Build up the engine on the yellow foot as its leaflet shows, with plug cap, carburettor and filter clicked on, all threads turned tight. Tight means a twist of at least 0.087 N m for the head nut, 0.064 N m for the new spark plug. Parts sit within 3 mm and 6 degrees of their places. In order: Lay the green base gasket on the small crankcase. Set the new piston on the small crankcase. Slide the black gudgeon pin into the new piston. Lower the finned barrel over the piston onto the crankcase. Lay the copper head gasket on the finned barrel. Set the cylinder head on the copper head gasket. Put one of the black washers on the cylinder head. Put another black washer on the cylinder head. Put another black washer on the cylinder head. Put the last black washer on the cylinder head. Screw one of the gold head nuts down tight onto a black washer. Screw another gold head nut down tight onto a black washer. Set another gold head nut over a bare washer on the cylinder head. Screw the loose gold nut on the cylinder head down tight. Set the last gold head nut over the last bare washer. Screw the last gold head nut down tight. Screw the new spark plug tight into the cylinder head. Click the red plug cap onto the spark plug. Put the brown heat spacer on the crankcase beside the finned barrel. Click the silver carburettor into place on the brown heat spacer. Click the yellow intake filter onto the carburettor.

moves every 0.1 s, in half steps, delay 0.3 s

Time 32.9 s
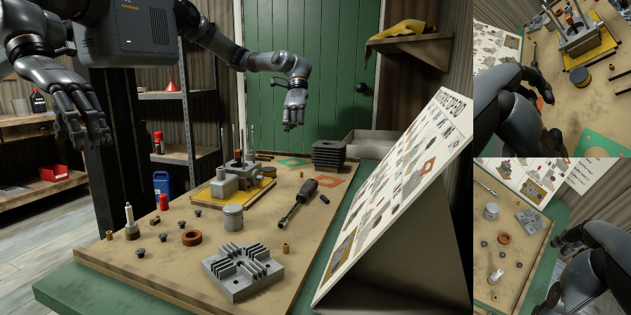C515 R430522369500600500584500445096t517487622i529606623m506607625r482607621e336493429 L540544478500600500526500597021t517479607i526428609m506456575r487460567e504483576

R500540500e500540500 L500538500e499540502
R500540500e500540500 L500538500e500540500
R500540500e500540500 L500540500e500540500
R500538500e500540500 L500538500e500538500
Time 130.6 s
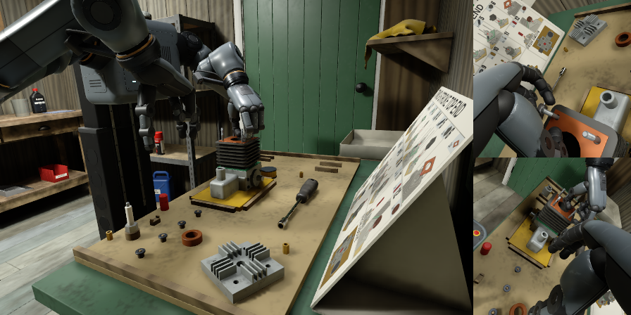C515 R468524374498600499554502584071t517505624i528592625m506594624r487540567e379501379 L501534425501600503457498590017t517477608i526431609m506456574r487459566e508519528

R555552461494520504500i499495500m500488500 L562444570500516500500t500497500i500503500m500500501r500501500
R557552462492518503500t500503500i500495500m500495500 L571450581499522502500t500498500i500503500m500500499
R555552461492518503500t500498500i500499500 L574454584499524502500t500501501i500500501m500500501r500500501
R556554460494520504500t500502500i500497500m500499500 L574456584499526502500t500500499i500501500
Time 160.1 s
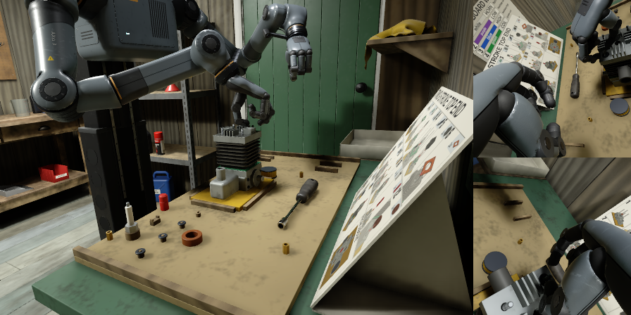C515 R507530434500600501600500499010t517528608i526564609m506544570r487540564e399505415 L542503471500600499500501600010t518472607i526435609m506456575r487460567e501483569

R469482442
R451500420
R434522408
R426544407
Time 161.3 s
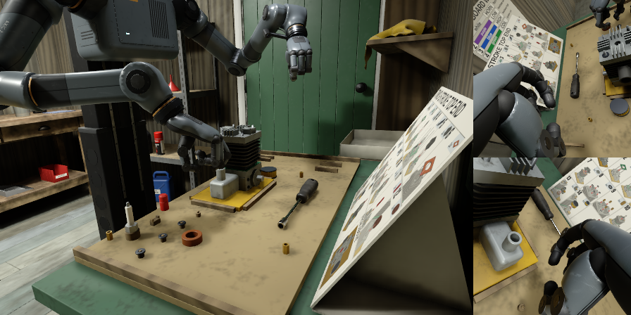C515 R476550394500600500600500500010t517527608i526565609m506543574r487540567e366496407 L542503471500600499500501600010t518472607i526435609m506456575r487460567e501483569

R477534468
R489516486
hold
hold
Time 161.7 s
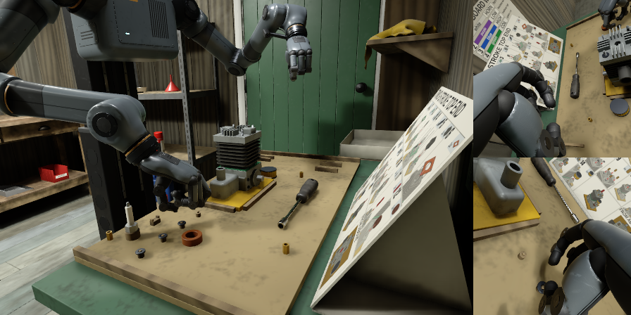C515 R466564381500600500600500500010t517527608i526565609m506543574r487540567e361492405 L542503471500600499500501600010t518472607i526435609m506456575r487460567e501483569

hold
R500510500
R502518501
R502520501
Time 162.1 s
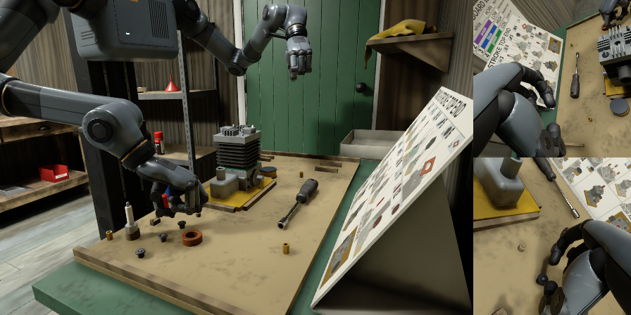C515 R466565381500600500600500499010t517527608i526565609m506543574r487540567e361492405 L542503471500600499500501600010t518472607i526435609m506456575r487460567e501483569

R502518501
hold
R500504500
R498500499
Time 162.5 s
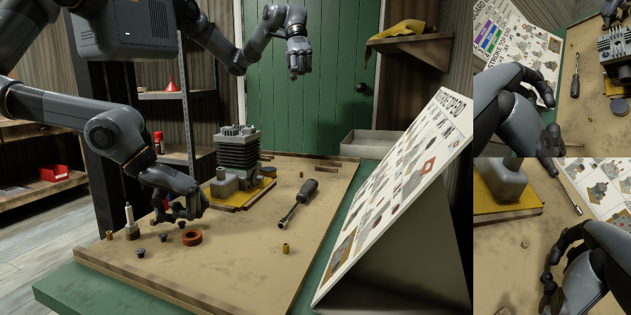C515 R466569380499600500600501500010t517527608i526565609m506543574r487540567e362493406 L542503471500600499500501600010t518472607i526435609m506456575r487460567e501483569

Rt500505500i499495500
hold
R500500500i499495500
Ri499495500
Rt500501500i499495500
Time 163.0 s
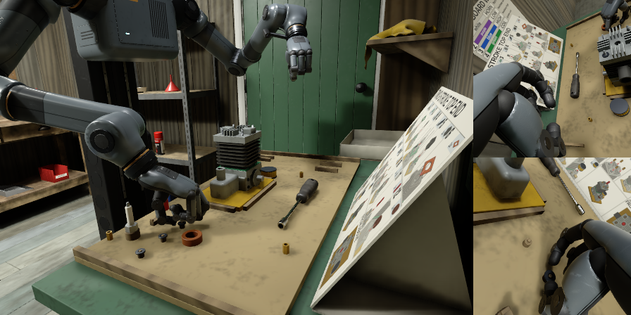C515 R466569381500600500600500499009t517528608i526564609m506543574r487540567e362493406 L542503471500600499500501600010t518472607i526435609m506456575r487460567e501483569

Rt500496500i499495500
Rt501500499i500499499
Rt501504498i500498498m500500498r500500498
Ri500498497m500500497r500500497
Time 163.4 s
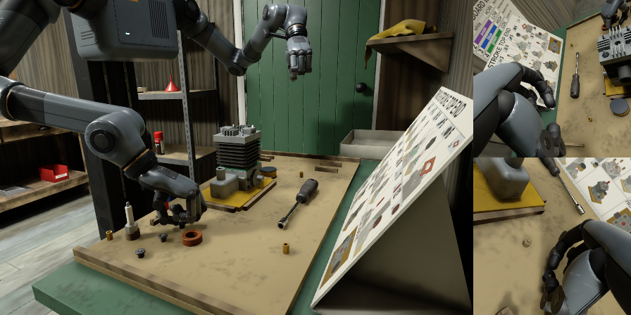C515 R466569381500600500600500499003t517532608i525558609m506543574r487540567e362493406 L542503471500600499500501600010t518472607i526435609m506456575r487460567e501483569

Rt500505499i500495498m500500497r500500497
Rm500500497r500500497
Rt500505498m500500497r500500497
Rm500500497r500500497
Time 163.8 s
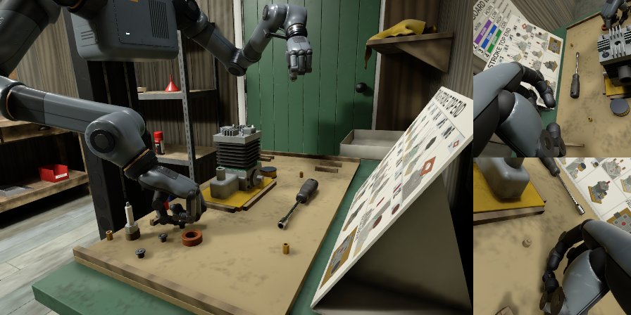C515 R466569381500600500600500499003t518531607i525557609m506544572r487540564e362493406 L542503471500600499500501600010t518472607i526435609m506456575r487460567e501483569

Ri500495497m500500497r500500497
Rm500500497
Rm500500497r500501497
Rt501506498m500500497
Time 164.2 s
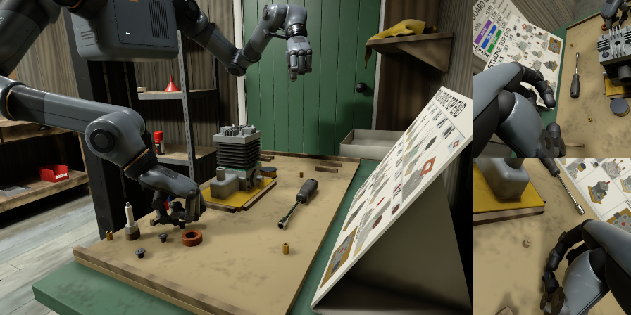C515 R466569381500600500600500499003t517531608i525557609m506544568r487540560e362493406 L542503471500600499500501600010t518472607i526435609m506456575r487460567e501483569

Rm500501498
Rr500501499
Ri499494497m500501499
hold
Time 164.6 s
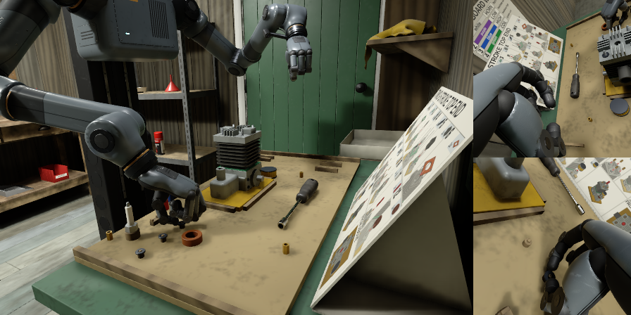C515 R466569381500600500600500499003t517531608i525557609m506544565r487541557e362493406 L542503471500600499500501600010t518472607i526435609m506456575r487460567e501483569

Rr500501500
hold
hold
Rt502507497
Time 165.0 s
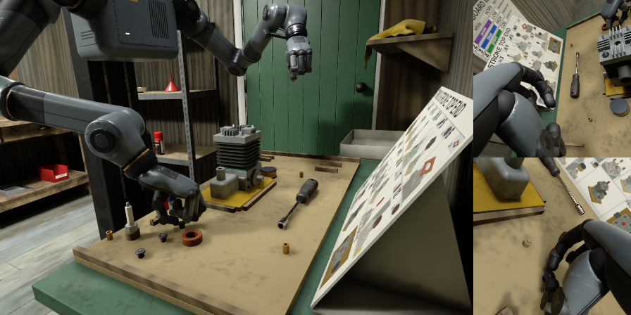C515 R466569381500600500600500499003t517531608i525556609m506545563r486543557e362493406 L542503471500600499500501600010t518472607i526435609m506456575r487460567e501483569

hold
hold
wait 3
R502494501
R505484504
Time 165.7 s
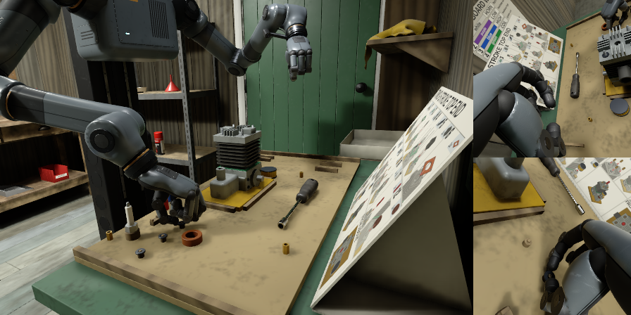C515 R466569381500600500600500499003t517531608i525557610m506545563r486543557e362493406 L542503471500600499500501600010t518472607i526435609m506456575r487460567e501483569

R516462518500502500500
R530444536500506500500
R546426554500510500500
R557414563500512500500
R563406569500514500500
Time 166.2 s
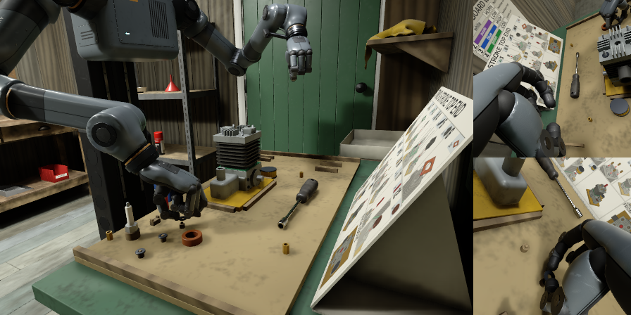C515 R467566382500600500600500499003t517531608i525557610m506545563r486543557e362493406 L542503471500600499500501600010t518472607i526435609m506456575r487460567e501483569

R565406569500514500500
R564408571500514500500
R564416576500516500500
R564434580499516502500
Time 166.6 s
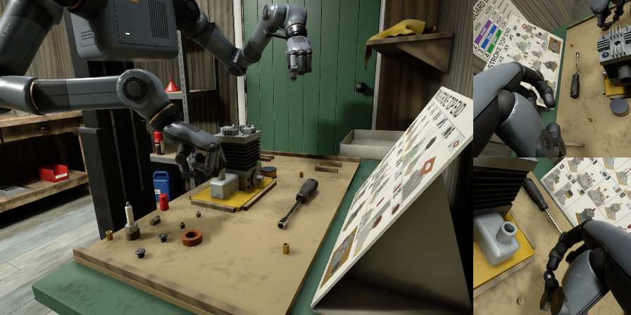C515 R479548395500600500600500490003t517531608i525557610m506545563r486543557e367498411 L542503471500600499500501600010t518472607i526435609m506456575r487460567e502483569

R563454584500514500500
R549478566500510500500
R530494545
R512502521500502500500
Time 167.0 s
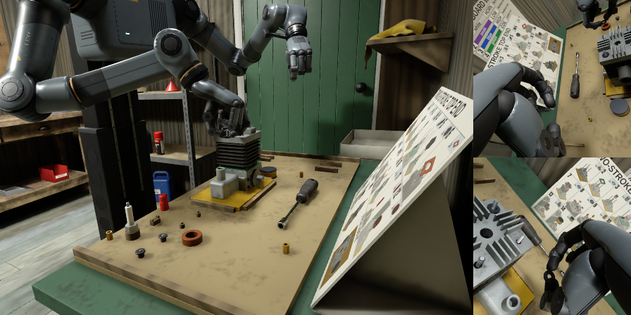C515 R493531411499600500598500478003t517531608i525557610m506545563r486543557e383505415 L542503471500600500500500600010t518472607i526435609m506456575r487460567e502483569

hold
hold
R500502500
hold
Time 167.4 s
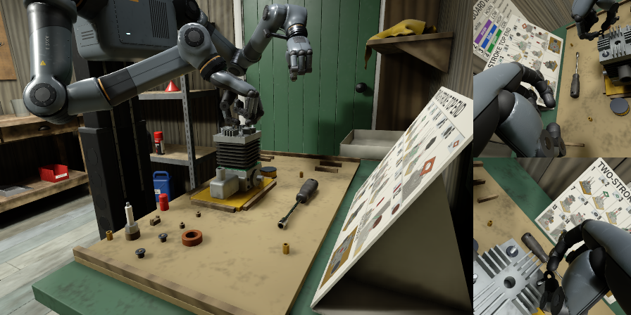C515 R500528422499600499596500473003t517531608i525557610m506545563r486543557e392507419 L542503472500600499500501600010t518472607i526435609m506456575r487460567e502483569

R499502502
R496504500501500498500
R496506498
R498508499
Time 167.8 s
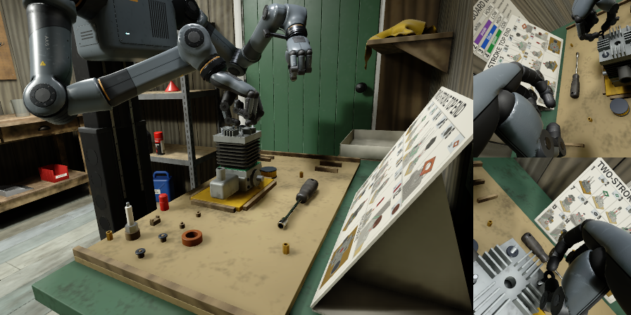C515 R500528422499600500596500473003t517531608i525557610m506545563r486543557e392507419 L542503471500600499500501600010t518472607i526435609m506456575r487460567e501483569

R500508500
R500508500
hold
hold
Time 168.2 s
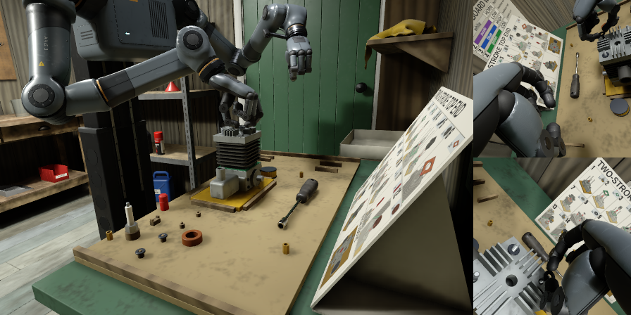C515 R500530422500600500596500473003t517531608i525557610m506545563r486543557e391507419 L542503471500600499500501600010t518472607i526435609m506456575r487460567e501483569

hold
Rt501503499i500497498
R500500500t499500500i500499500
Rt500499500i500501500
Rt500498500i500502500
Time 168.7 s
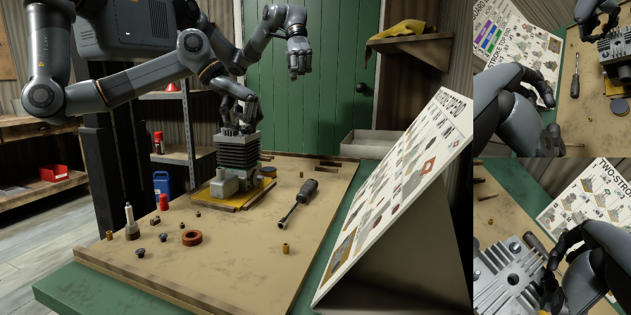C515 R500530422500600500596500473003t517531608i525557610m506545563r486543557e391507419 L542503471500600499500501600010t518472607i526435609m506456575r487460567e501483569

Rt500497500i500504500m500500501
Rt500496500i501507500m500499505r500499504
Rt500499500m500498507r500497506
Ri500503499m500499507r500498507
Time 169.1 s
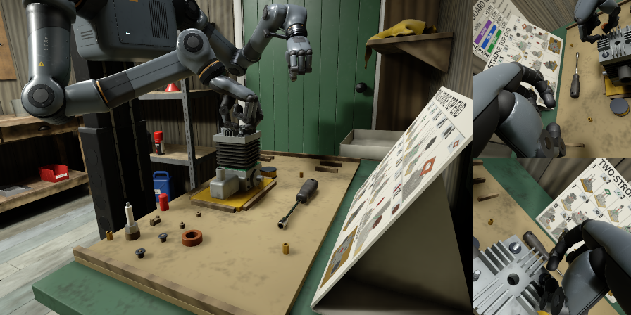C515 R500531422500600500596500473005t517530608i525558610m506545563r486543557e391507419 L542503471500600499500501600010t518472607i526435609m506456575r487460567e501483569

R498498499m500500506r500499505
R497492497m500501504r500500504
R488492483500494500500t500499500i500501500
R475496464500486500500m500500501
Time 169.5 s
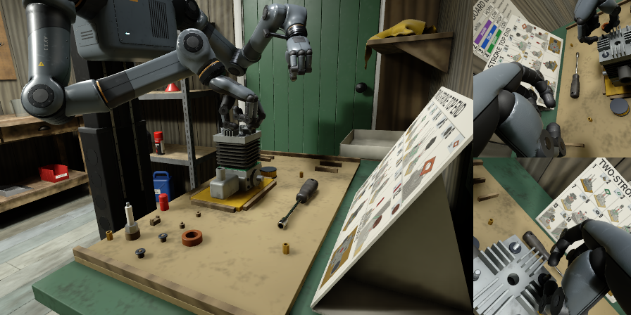C515 R500531422500600500596500473009t517528608i525564609m506543570r487540563e391507419 L542503471500600499500501600010t518472607i526435609m506456575r487460567e501483569

R457510441500478500500m500500501
R444528421500470500500
R437544412500466500500
R435554411500464500500
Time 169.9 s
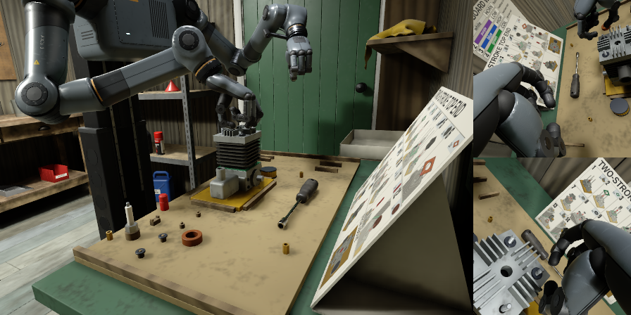C515 R497529418500600500598500478010t517528608i526565609m506544574r487540566e387506417 L542503472500600499500501600010t518472607i526435609m506456575r487460567e501483569

R435560415500464500500
R438564419500464500500e454452461
R437568421500464500500e468456463
R439570422500466500500e484460464
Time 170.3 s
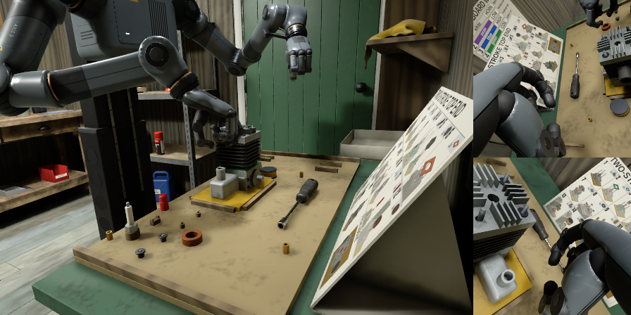C515 R483539398500600499600500506011t517527608i526565609m506544575r487540566e369495404 L542503471500600499500501600010t518472607i526435609m506456575r487460567e501483569

R438570423500466500500e497468468
R440566429500466500500e509480476
R452554441500472500500
R467540461500480500500
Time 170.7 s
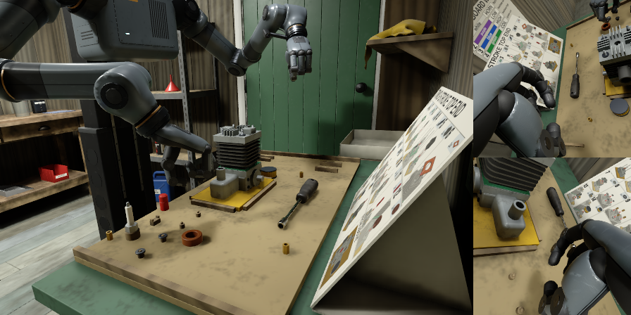C515 R469554381500600499595500531011t517527608i526565609m506544575r487540566e365486397 L542503471500600499500501600010t518472607i526435609m506456575r487460567e501483569

R481522478500488500500
hold
R498500499
hold
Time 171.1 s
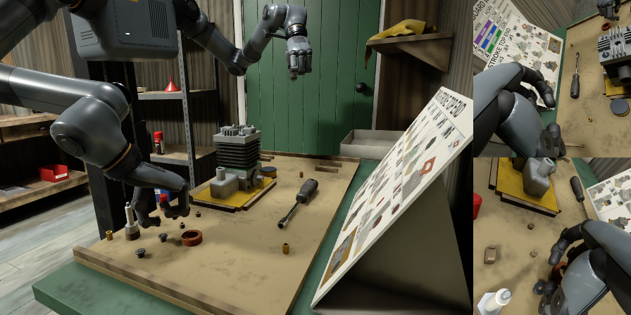C515 R460564370501600500588500548011t517527608i526565609m506544575r487540566e367485394 L542503471500600499500501600010t518472607i526435609m506456575r487460567e501483569

hold
R500510500499500502500
R500520500
R502522501
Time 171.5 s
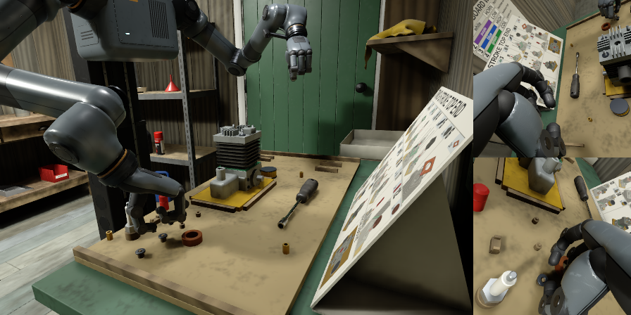C515 R459565369501600500587500549011t517527608i526565609m506544575r487540566e367485394 L542503471500600499500501600010t518472607i526435609m506456575r487460567e501483569

R500518500
R499510502
R499504502
hold
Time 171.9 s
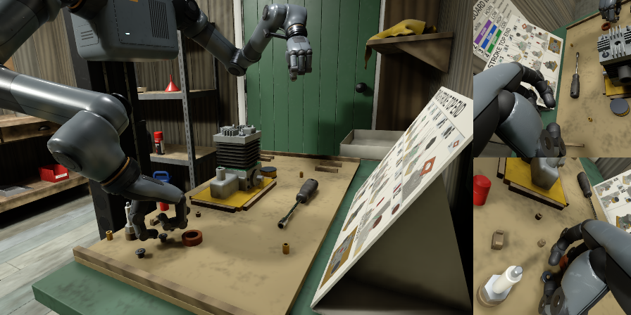C515 R460569369500600499587500549011t517527608i526565609m506544575r487540566e369487395 L542503471500600499500501600010t518472607i526435609m506456575r487460567e501483569

Rt500503500i500497500
Rt500505500i500495500
Ri500495500
Ri500495500
R500500500t500497500i499495500
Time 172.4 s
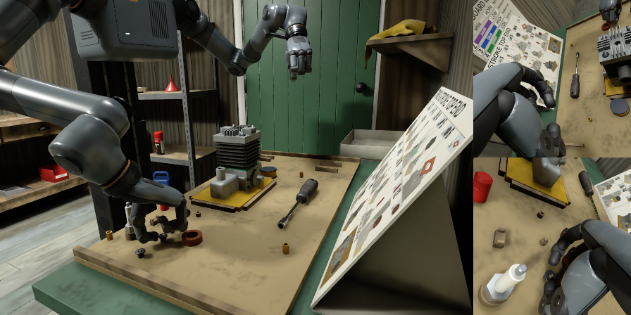C515 R460569369500600499587501549010t517528608i526564609m506544575r487540566e369487395 L542503471500600499500501600010t518472607i526435609m506456575r487460567e501483569

Ri499495500
Rt500501499i500499499
Rt501505498i500499498m500500498r500500498
Rt501508497i500497497m500500497r500500497
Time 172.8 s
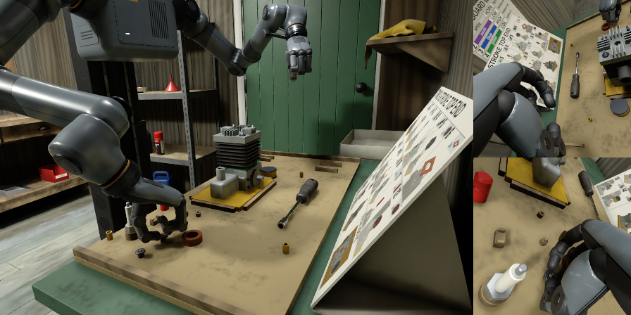C515 R460569369500600499587500549004t517530608i525558609m506544575r487540566e369487395 L542503471500600499500501600010t518472607i526435609m506456575r487460567e502483569

Rt501506498m500500497r500500497
Rt501507498i500494497m500500497r500500497
Rm500500497r500500497
Rm500500497r500500497
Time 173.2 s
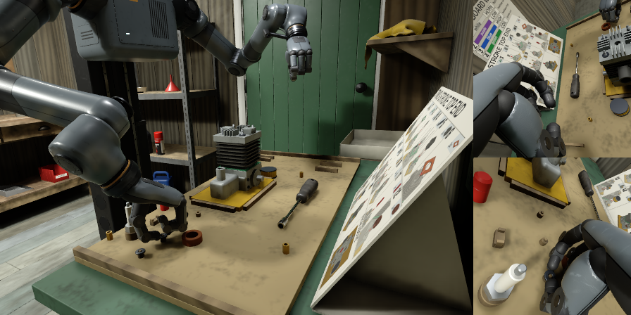C515 R460569369500600499587501549004t517530607i525558609m506544573r487540565e369487395 L542503471500600499500501600010t518472607i526435609m506456575r487460567e501483569

Rm500500497r500500497
hold
R500500500m500500497r500501498
R500494500
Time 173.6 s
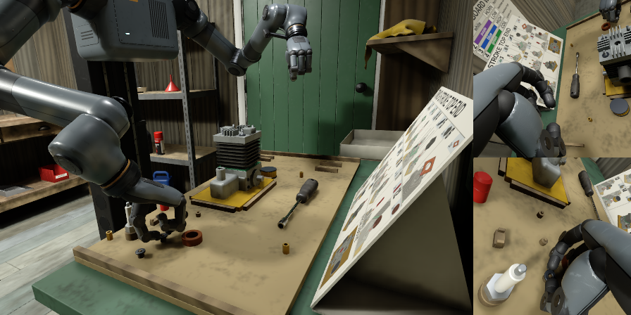C515 R460569369500600499587501549004t517531607i525558609m506544569r487540561e369487395 L542503471500600499500501600010t518472607i526435609m506456575r487460567e501483569

R502484505m500500497r500501498
R511464518
R523444537
R537428559
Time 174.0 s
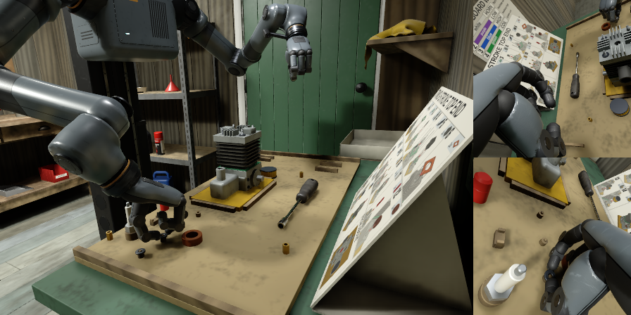C515 R460569369500600499587501549004t517531608i525558609m506544566r487541558e369487395 L542503471500600499500501600010t518472607i526435609m506456575r487460567e501483569

R546422576
R549420584
R551420590
R551422591
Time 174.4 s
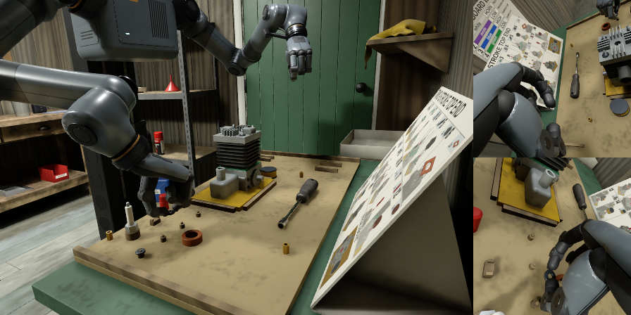C515 R464558377500600499587501549004t517531608i525558609m506544564r487542557e366485394 L542503471500600499500501600010t518472607i526435609m506456575r487460567e502483569

R551426596
R552434598
R552440603
R549450608
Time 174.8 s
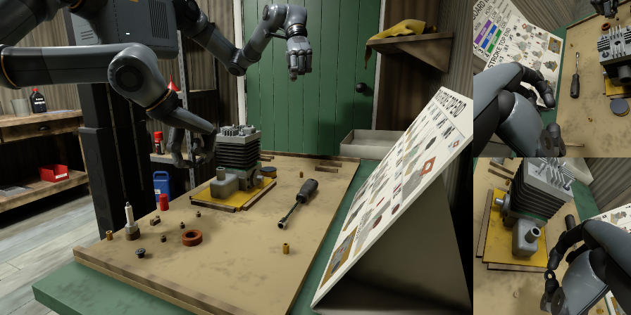C515 R475541396500600499587501549004t517531608i525558609m506544564r487542557e368485393 L542503471500600499500501600010t518472607i526435609m506456575r487460567e502483569

R548464612
R544482610
R538498603
R527510581
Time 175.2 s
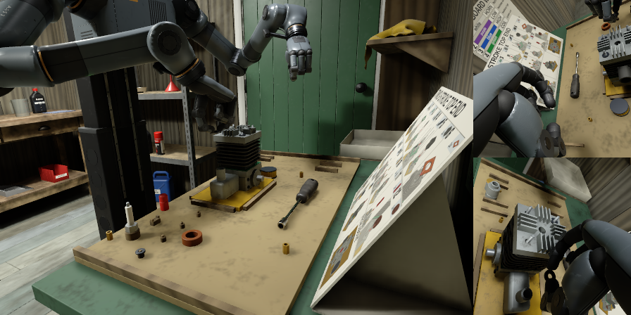C515 R488527421500600499587501549004t517531608i525558609m506544564r487542557e383492395 L542503471500600500500500600010t518472607i526435609m506456575r487460567e502483569

R517512554
R506508525
hold
hold
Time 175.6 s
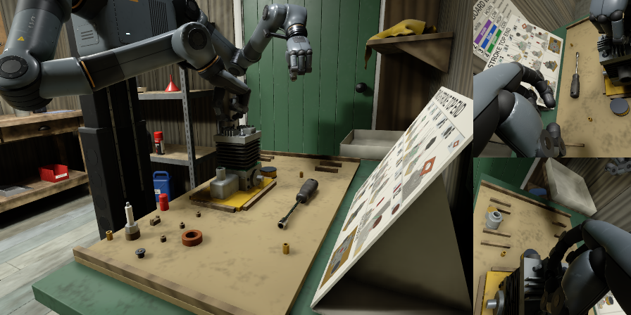C515 R495527439499600499587501549004t517531608i525558609m506544564r487542557e392497400 L542503472500600499500501600010t518472607i526435609m506456575r487460567e502483569

hold
R500500500502500501500
R501502498505500504500
R501504498506500507500
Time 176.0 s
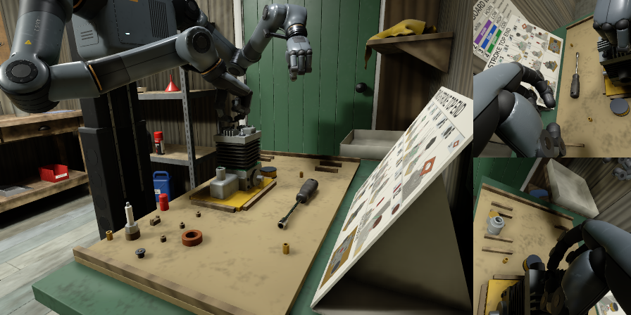C515 R495528442500600499587501549004t517531608i525558609m506544564r487542557e393498402 L542503471500600499500501600010t518472607i526435609m506456575r487460567e501483569

R501506498
R499508497501500503500
R498508499
R500508500
